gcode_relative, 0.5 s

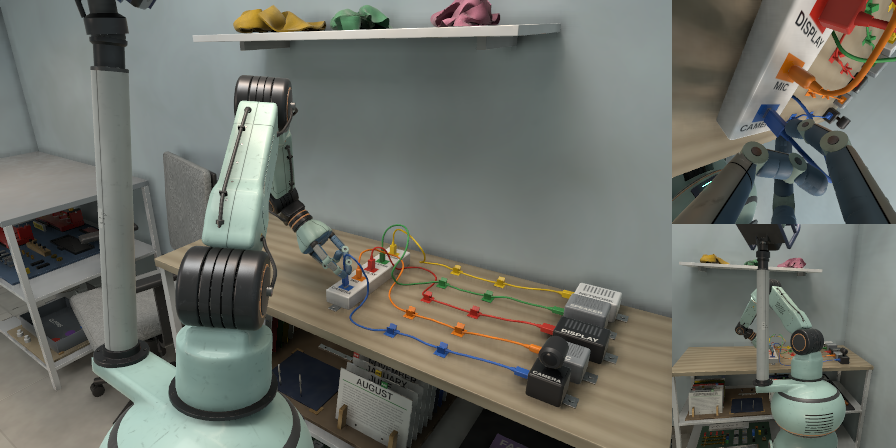R 399 111 75, 0 -77 -64, 0 -64 77, 17, tips 0 29 103, 9 5 148, -9 5 148. Base. Camera -431 -518 622, 73 57 -37, 60 -80 -3

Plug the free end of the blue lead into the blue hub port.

G91 G1 X0.6 Y-1.1 Z-6.2 A0.0 B0.0 C0.0 S2.2
M100 (thumb) 0.0 -0.1 -0.9
